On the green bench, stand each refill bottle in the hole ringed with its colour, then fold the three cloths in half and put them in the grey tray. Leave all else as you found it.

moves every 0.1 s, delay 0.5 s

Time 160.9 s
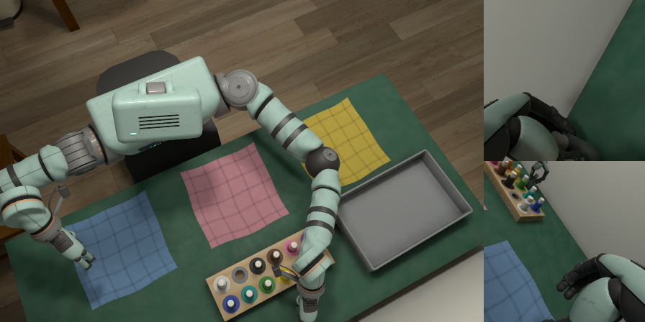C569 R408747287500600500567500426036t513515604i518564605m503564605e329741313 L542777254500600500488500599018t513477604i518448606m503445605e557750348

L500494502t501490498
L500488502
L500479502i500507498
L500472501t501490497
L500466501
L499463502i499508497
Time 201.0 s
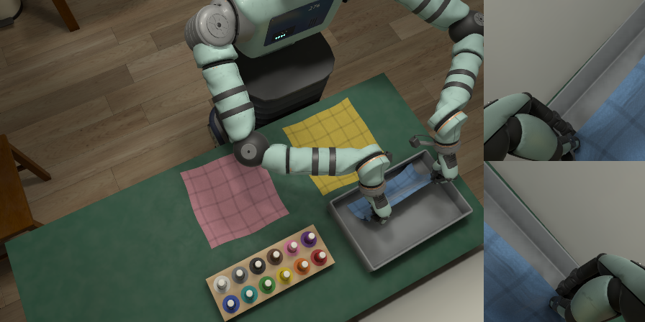C569 R593768316499600500548501412000t517539601i518549605m507548605e508730349 L640768342500600500453500588000t516461603i518453607m504471598e654717434

R502509494 L503509494
R503509494 L503509494
R503509493 L503508494
R502508493 L503507493
R502507493 L503507493
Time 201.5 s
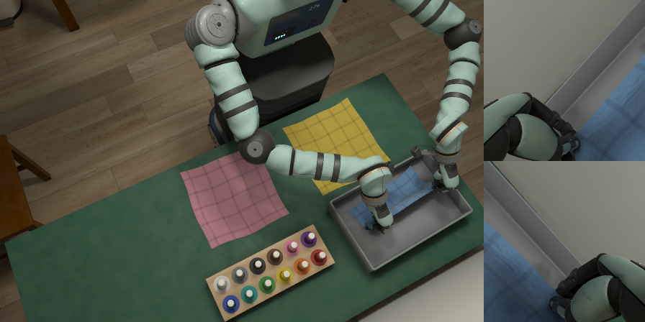C569 R596774312499600500548500412000t517539601i518549605m507548605e512730351 L643774338500600500453500588000t516461603i518453607m504471598e651720430

R503505493 L503506493
R503505494 L503505493
R502504494 L503504494
R501503495 L503502495i496532482
R500501497 L501500497
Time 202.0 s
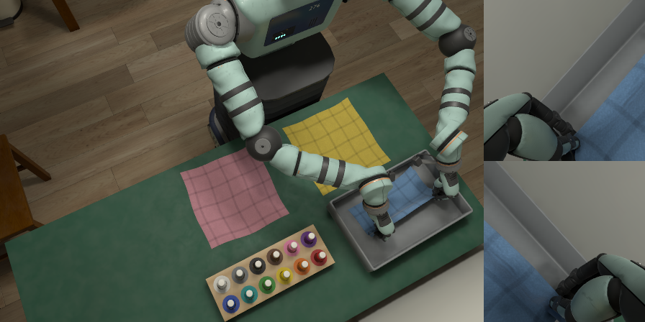C569 R598779308499600500548500412000t517539601i518549605m507548605e516729353 L645779334500600500453500588000t516461603i518453607m504471598e648723427

L500499500
hold
hold
Rt501527482 Lt503468478
Rt500520489i499480491m497491495 Lt501477487i497524488m500495503
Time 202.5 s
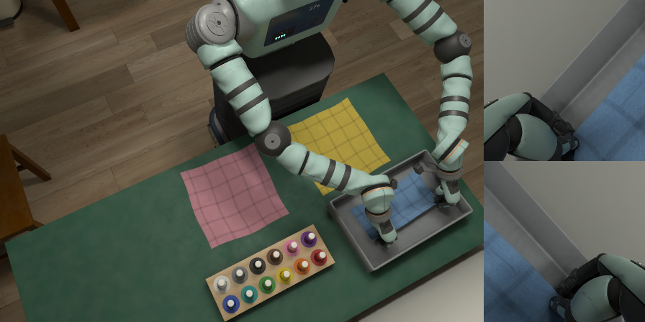C569 R600783304499600500548500412000t517539601i518549605m507548605e522727355 L647783330500600500453500588000t515460603i519452607m504471598e645725423

Rt497503499i499492497m497497498 Lt499495497i499509495m500489505
Rt496490503i501500500m498502500 Lt497510501i499497499m499480507
Rt497488503i502501500m499503501 Lt497513502i499497498
Rt496488503m499504501 Lt497514502m499488503
Rt498494501m499502501 Lt499507501m500494501
Rt499499500 Lt500502500m500498500
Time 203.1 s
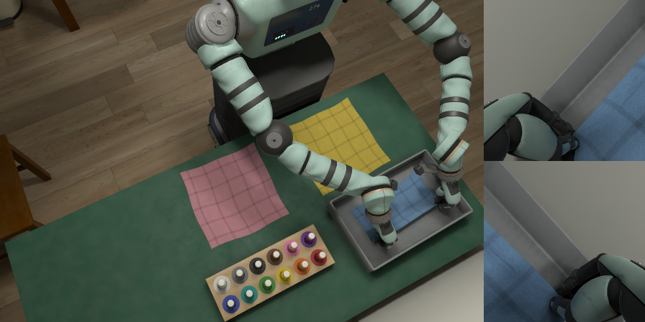C569 R601783303499600500548500412000t516539601i516549605m505548604e522727355 L647783329500600500453500588000t515460603i519452607m504469599e645725423

Rt500499500i500503500m500502500 Lt500501500i500498500m500497500
hold
Rt500498500m500502500 L499498500t500503500i500497500m500496500
R499497500t500497500i500503500m500503500 L499498499t500503500i500497500
L499497499t500503500m500497500
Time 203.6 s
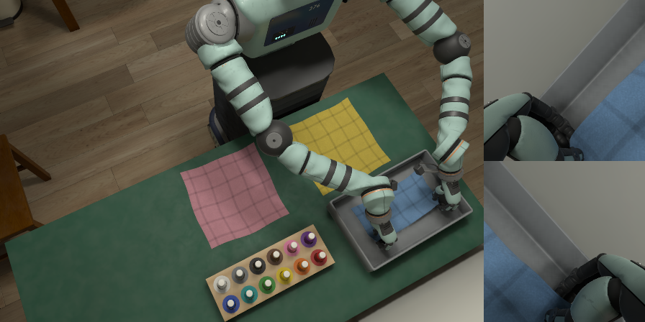C569 R600783303499600500548500412012t512527605i518550605m503551605e522727355 L648783329500600500452500588012t512473604i518449605m503449605e645725423

R499497500t500495500i500505500m500505500 Lt500504500i500496500m500496500
Rt500498500i500502500m500502500 L499497500m500497500
R499497500t500495500i500505500m500505500 L499497500t500505500i500495500m500495500
L499497500
R499497501 L499497500
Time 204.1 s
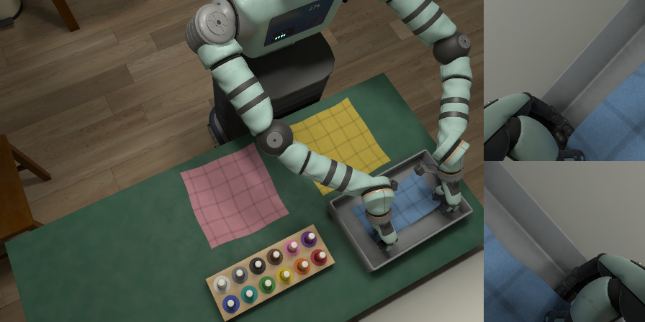C569 R601783303499600500548500412017t512525605i518554605m503554605e523727356 L648783329500600500452500588018t512476604i518446605m503445605e645725423

R498497500 L499497500
R498497500
L499498500
hold
L499498501
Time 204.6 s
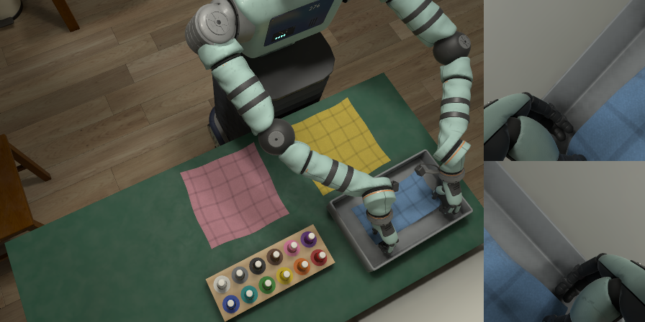C569 R601783302499600500548500412028t512519605i518560605m503560605e523726356 L648783328500600500452500588029t512481604i518440605m503440605e645724423

hold
hold
R497498502 L498498501
R496498502 L497498501
hold
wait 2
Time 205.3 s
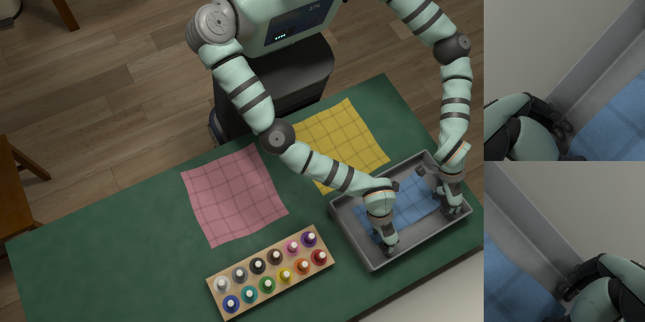C569 R601782302499600500548500412029t512519605i518560605m503561605e524726356 L648782328500600500452500588030t512482604i518440605m503439605e645724422

R498494502t501496500i500503500m500503500 L499494501t500503500i500497500m500497500
R498489502 L499489501
R498484501 L499483500
R498480501t500499500 L499479500
R498477501 L499478501e503488498
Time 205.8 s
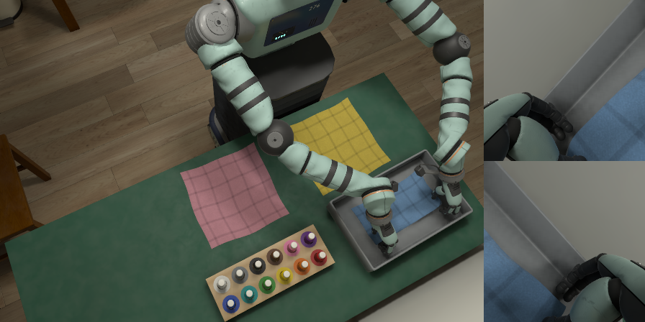C569 R601783302499600500548500412029t512519605i518560605m503561605e523726355 L648782328500600500453500588030t512482604i518440605m503439605e645724422

R498478501 L498479501
R498483501 L499482501
R498488501 L499487501
hold
hold
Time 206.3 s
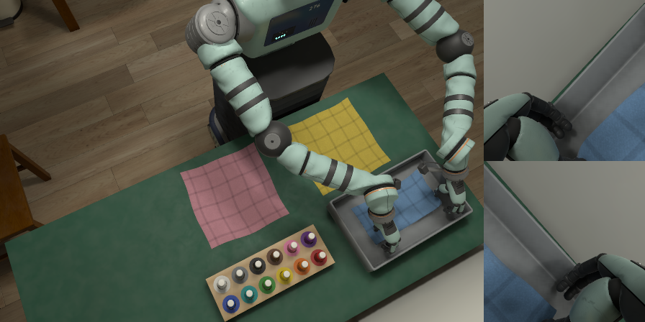C569 R600777302499600500548500412036t513515605i518563605m503563605e521725354 L648776328500600500452500588035t512484604i518437605m503436605e646722423

hold
hold
R496496505 L496496504
R493494510 L493494509
R488493516e482507493 L488493515
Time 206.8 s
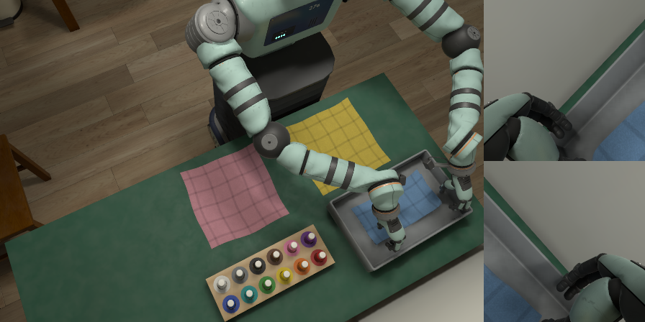C569 R600769302499600500548500412036t513515605i518563605m503563605e520723352 L648769328500600500453500588036t512484604i518437605m503436605e648718423

R483491522e477509492 L483492521
R478493528e473514494 L478492528
R474495532e472516497 L474494532
R473498535e472517499 L473497534
R473499536 L472499534
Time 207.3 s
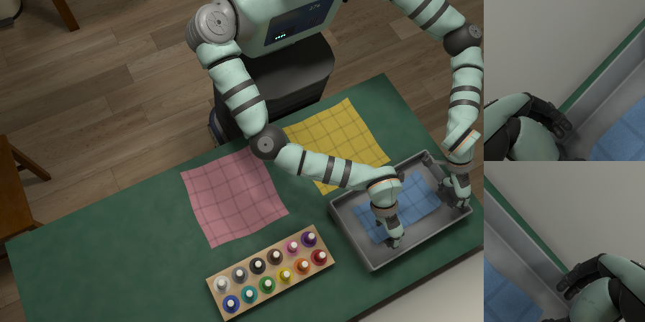C569 R599768305499600500548500412036t513515605i518563605m503563605e518724351 L646768331500600500452500588036t512484604i518437605m503436605e649717424

R473501535501501500500 L472501534
R473501534 L472501534
R473501535 L472500534
R473501535 L472500534
R474501536 L472501534
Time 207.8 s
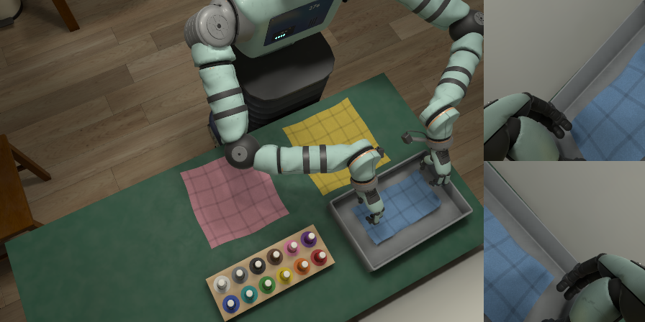C569 R587766321500600499548499412036t513515605i518563605m503563605e502732348 L633766346501600499452501588036t512484604i518437605m503436605e654717434

R474501536e483511507 L472501534e501502505
R474502535 L472501534
R474503534 L473503533
R477507530 L476508529
R482512526 L481512524
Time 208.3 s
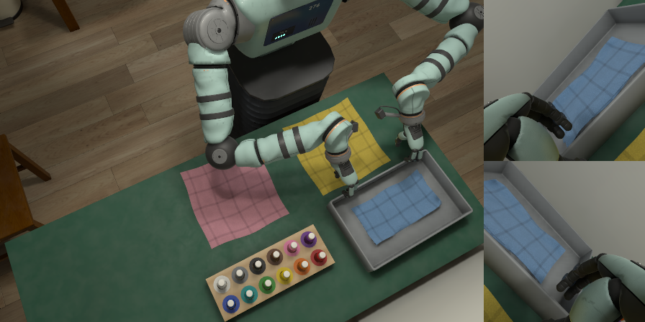C569 R572767340501600500547499412036t513515605i518563605m503563605e490741351 L619767365500600499452501588036t512484604i518437605m503436605e657719442

R486516521 L486515519
R490518516500500500500 L489517516
R492519513 L492519513
R494519511e492503503 L494520510500501500500
R496516508 L496516507
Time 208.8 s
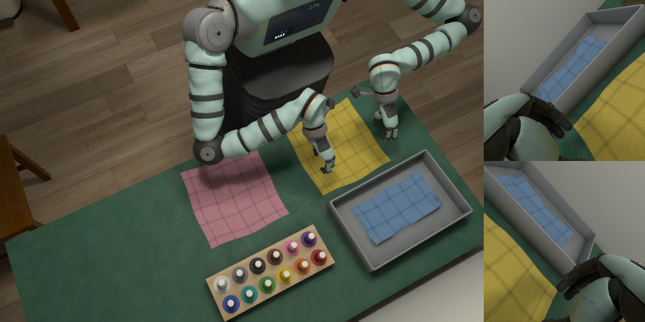C569 R559770358501600500547499412036t513515605i518563605m503563605e481749357 L605770382500600499452501588036t512484604i518437605m503436605e656723444

R497511504 L497510505
R498505502 L498504503
hold
hold
hold
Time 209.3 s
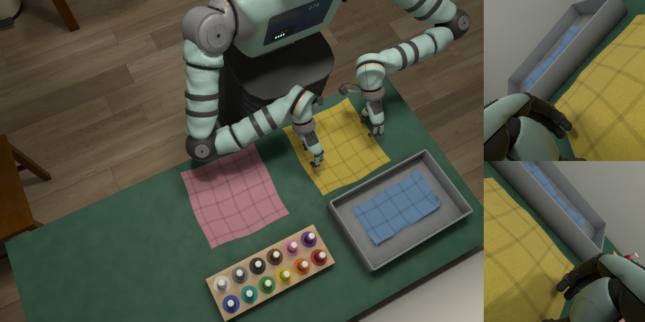C569 R555781365501600499547499412036t513515605i518563605m503563605e475753361 L601781389500600500453500588036t512484604i518437605m503436605e654731448

hold
L500499500
R501499500
L500499500
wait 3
R499501501 L499501501
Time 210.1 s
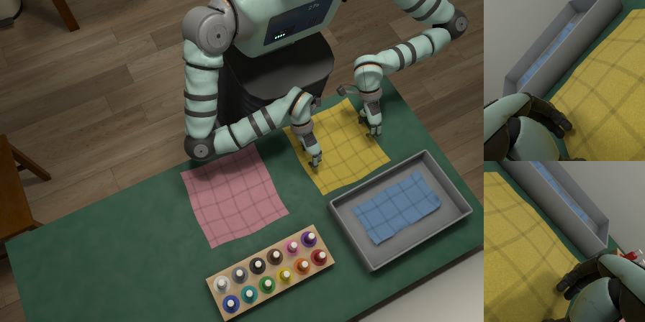C569 R555783366501600500547500412036t513515605i518563605m503563605e474754362 L600783390500600500453500588036t512484604i518437605m503436605e653733449

R499503501 L499504501
R499505501 L499505501
R499505501 L499505501
R499505501 L499505501
R499504500 L499505501
R499502500 Le501498498
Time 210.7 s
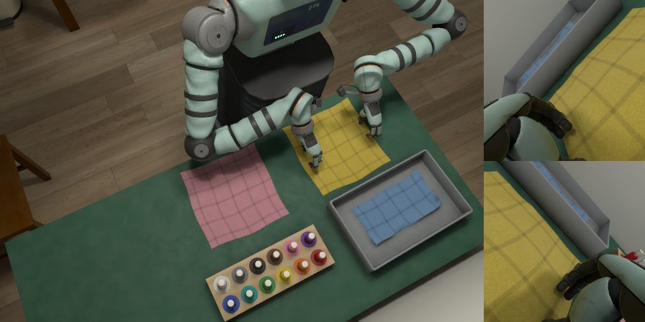C569 R555784366500600500547500412036t513515605i518563605m503563605e474754362 L600784390500600500453500588036t512484604i518437605m503436605e653733449

R499502501500501501500
Lt501501501
R499502500 Li500500501
Rt500502500i500498500m500498500 Lt501499501i500502501m500502501
Rt501510498i499494499m500497499 Lt501493499i500503500m500502500
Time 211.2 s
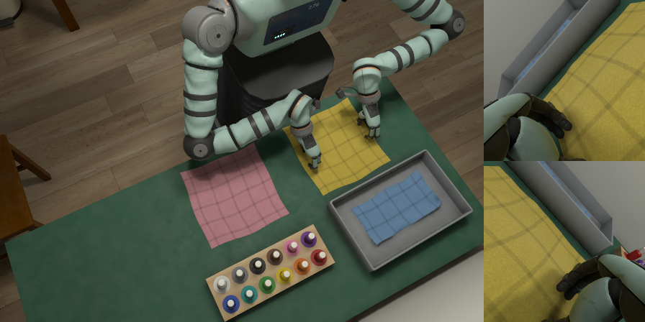C569 R555786366501600500547499412036t513515605i518563605m503563605e473754362 L600786390500600499453501588036t512484604i518436605m503436605e653734450

Rt501520496i499488498m500494499 Lt502481496i500512498m500506499
Rt502528492i499484496m500491498 Lt503472491i499517495m501510497
Rt503530489i500484495m500490497 Lt503472491i499518495m501510498
Rt502520492i500488496m500490498 Lt502482493i499515495m500508498
Rt500505499i500495499m500493499 Lt498519506i501491503m500496502
Rt500498502i500498501m500497501 Li501489503m499495503
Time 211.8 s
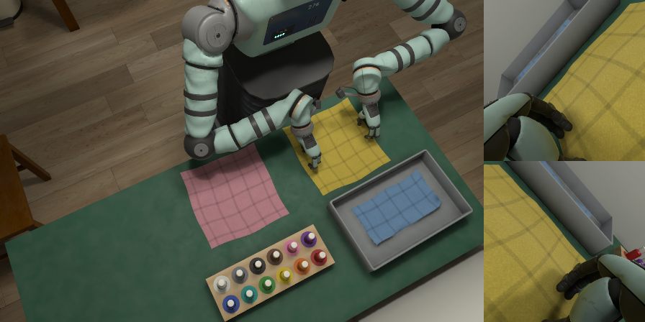C569 R555786366500600500546500411035t513515604i518562605m503564605e474754362 L600786390500600500453500588035t512484605i518437606m503436605e653734449

Rt499496503i500499501 Li501489503m500494503
Rt499493503i500501501m500499501 Lt500511502i501491502m500495503
Rt499494503 Lt500510501i500493501m500495502
L500502500t500511501i500493501
Rt500496501i500502501m500499501 Lt500510501i500493501m500494502
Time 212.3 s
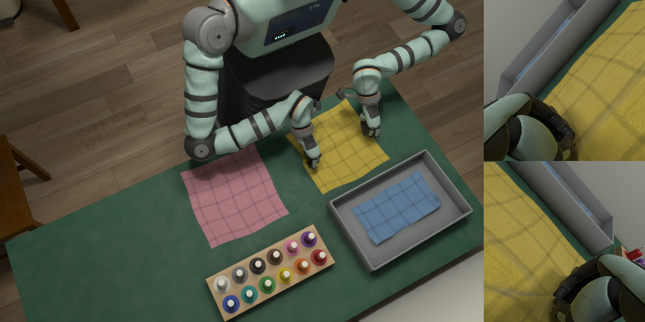C569 R555787365500600500546500411000t514539599i517549603m503554603e474754362 L601787389500600499453501588000t514461599i517451603m504445603e653734449

R500499500500500500500t500496501 L500499500500500500500
Lt500508501m500493502
Lt500505501i500497501
hold
Lt500501501i500500501
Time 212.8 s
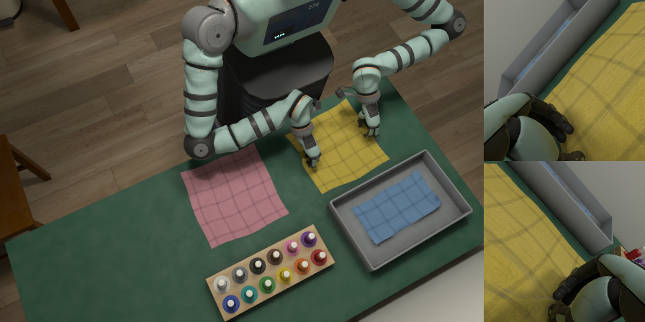C569 R555787366500600499546499411006t513533603i517549604m503553604e474754362 L600786390500600499453501588023t513478603i518442605m504443605e653734449

Lt500502501i500499500m499494501
R499501501 L499501501t500501501
Rt500498502m500499501 L499503501t500498500i500505499m500500501
R499502501t500501501i500498501m500496501 Lt500492499i500508499m500506499
Lt500491499
Rt500503500i500496500m500499500 Lt500496499i500506500m500502499
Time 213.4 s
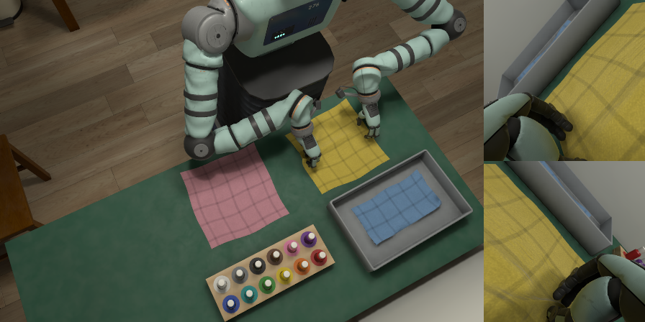C569 R555787365500600499546499411009t513530603i517551605m503552605e474754362 L600786390500600499453501588034t513485605i518437606m504439606e653734449

Ri500494500 L500503500i500505500
Rt500504500i500494500 Li500505500
Rt499505500i500494500 Lt500498500i500506500
Ri500498499 Li500507500
Rt499505500i500499499 Lt501485497i500509497m501504499
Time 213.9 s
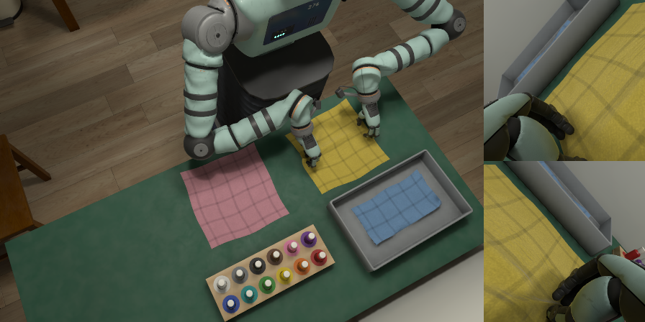C569 R555786365500600499546499411008t513530604i517550606m503551606e474754362 L600786390500600499453501588030t512484605i518444605m503439606e653734449

Rt501514495i499488495m500494498 Lt503469490i499519491m501511497
Rt503528485i498478489m501489495 Lt505459481i498527485m501516495
Rt506540473i497470482m501484492
Rm501486493 Lt504478487i499518490m500509497
Lt506483490i498518490m500506498
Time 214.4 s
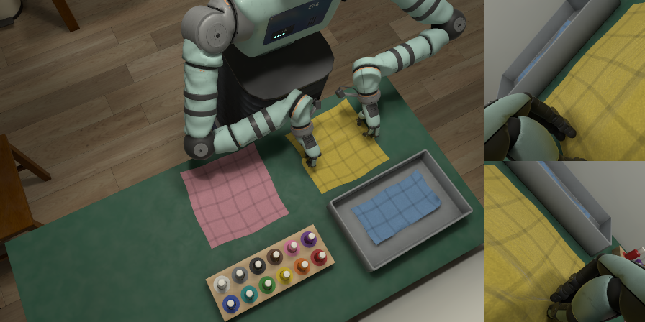C569 R555786365500600499546499411003t513533605i518545606m503551605e474754362 L600786389500600499453501588028t512484605i518448606m503440605e653734449

Lt502514508i501491506m499498504
Lt503511507i501492506m500499503
Lt503508506i501494504m500500503
Lt503502503i500499502m500502502
R500499500 L500499500i500500501
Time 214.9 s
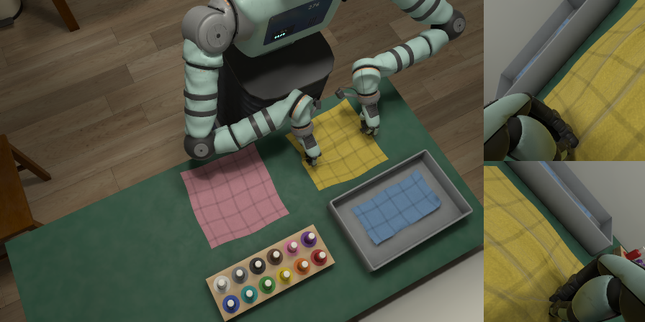C569 R555786366500600499546499411000t513535605i518543606m506548604e474754362 L600787390500600499453501588000t510457597i517464600m504452602e653734450

Lt503500502i500501500m500503501
Lt504499501m500504500
Lt504497500m500505500
Lt504497500m500505500
hold
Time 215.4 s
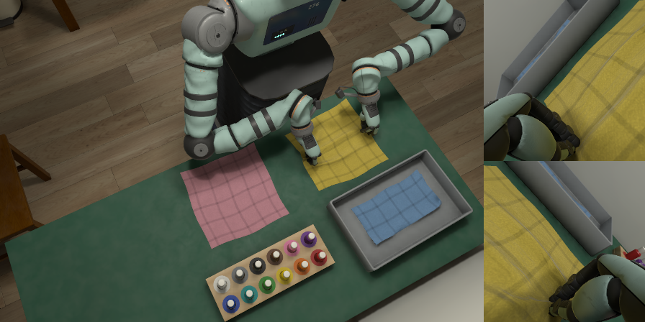C569 R555786365500600499546499411000t513535604i518543606m508548604e474754362 L600787390500600499453501588000t509462603i518461604m504453604e653734449

L499501502t505485494i498510495m500506496
L499499502t507470484i497519489m501511493
R499500501t505537476i496473484m496488494 L499498502t507469482i496519488
Rt503521488i498487493m496496497 L500496501t504489494i499504497m500500498
Rt500493499i500511501m497510500 L500495500t502521503i501480504m499484501
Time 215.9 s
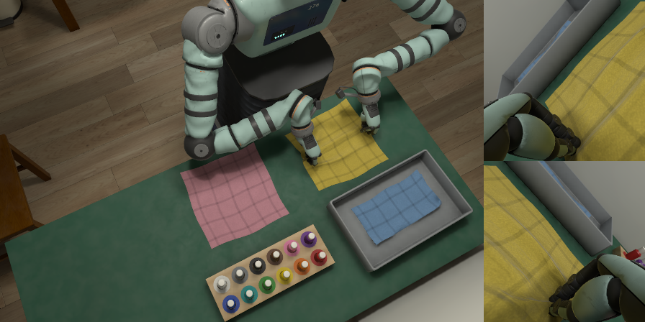C569 R555786365500600499546499411000t513535604i518543606m508548604e474755363 L600786389501600499453501588000t509462604i518462604m503455606e653734449

Rt500478500i499522500m499518501 L499497500t503533503i501462504m500477500
Rt500474501i499523500m499519501 Lt502538503i500465503m500480500
R500500500t500479500i497525498m499512500 Li499476499m500485498
Rt500485499i497519497m499506500 Lt500513499i499491499m499492499
Rt500489499i498509498
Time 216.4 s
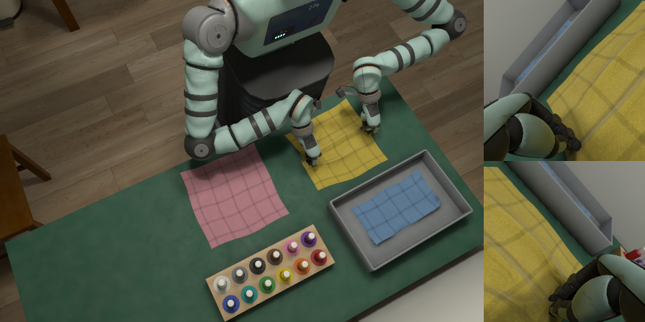C569 R555786365500600499546499411000t513535604i520543606m505548604e474755363 L600785390500600499453501588000t511456602i518465602m504452606e653734449

Rt500491500i501498501
Ri502496502
Rt500507500i501492501m500499500
Rt501520497i500487499m500494499
Rt502531493i499481497m501490498
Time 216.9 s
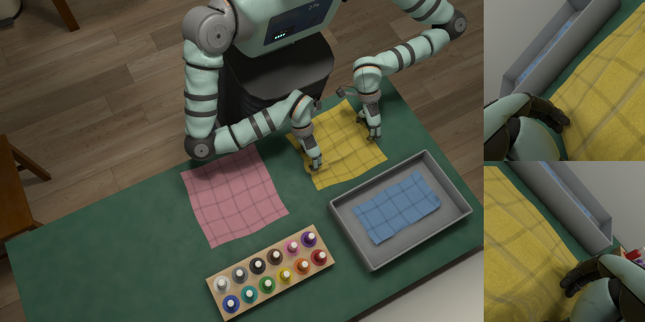C569 R555787365500600499546499411044t513512604i516572603m503567605e474755363 L600785390500600499453501588054t512494605i518427606m504427605e653733449

Rt502524494m501490498
Rt501512497m500492499
Rt499480506i501511503m500505502
Rt498474506i501516503m500510502
Rt499477504
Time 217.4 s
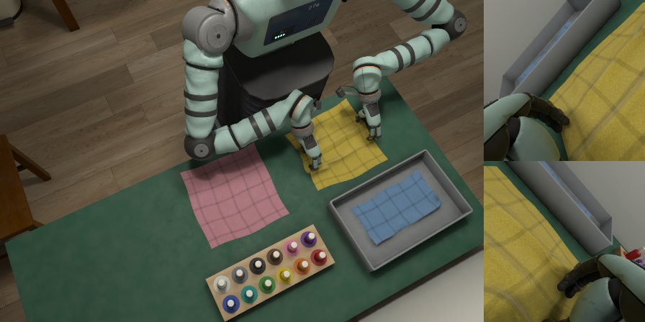C569 R555787365500600499546499411030t513521603i517562604m503564604e474755363 L600785390500600499453501588056t513495605i518427606m503426606e653734449

Rt499485501i501510501m500507501
Rt500488501
Rt500489500i500504500m499503500
Rt500491500m499503501
Rt500492500
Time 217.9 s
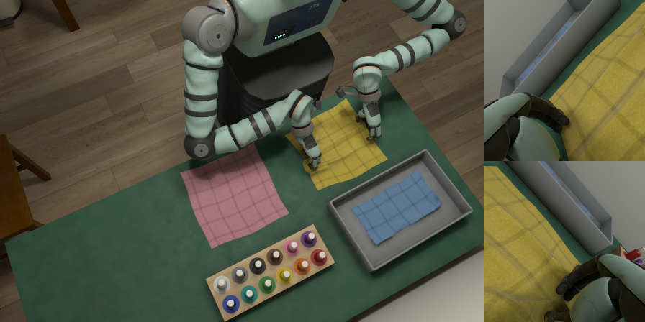C569 R555787365500600499546499411028t513521604i518562605m504563605e474755363 L600785390500600499453501588056t513495605i518427606m503426606e653733449

Ri500499500
Ri500497500
Li500499500m500501500
L498498501t500496500i500503500m500505500
Rm500502501 L496498502
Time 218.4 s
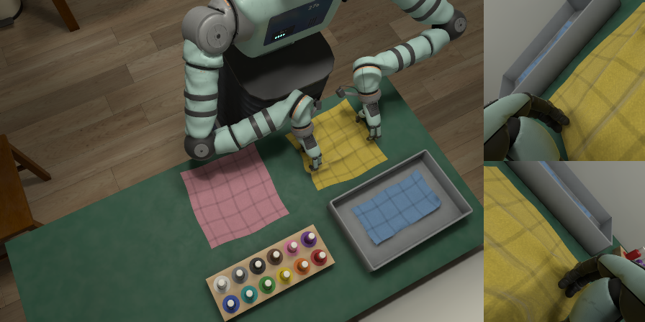C569 R555786365500600499546499411044t512512604i518569605m503567605e474755363 L600785390500600499453501588056t513495605i518427606m503426606e653734449

R499501501 L495499502t500496500
Rt500495501 L495500501t500499500i500499500m500501500
R499502502 L497501501t500491499i499505499m500503499
Rm501503500 L498503501t500499500i500502500m500500499
L499504500t500494500i500504500m500502500
R499503501t501495500 L500504500t500503500i500499500m500498500
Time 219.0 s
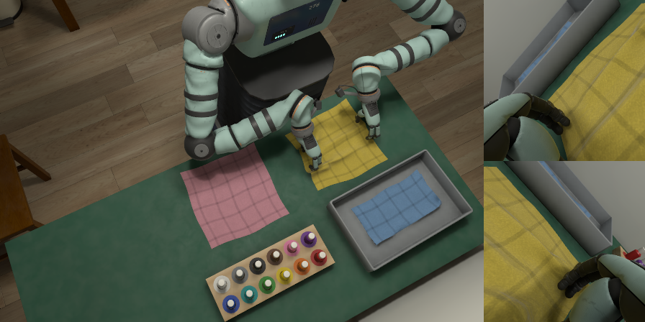C569 R555786365500600499546499411043t512511604i518567605m503566605e474755363 L599785390500600499453501588050t513492605i518429606m503430606e653734449

Rm500501500 Lt500504500
hold
R499503501 L500504500t501505500m500498501
Li500498500
Lt501503500i501500500m500499501
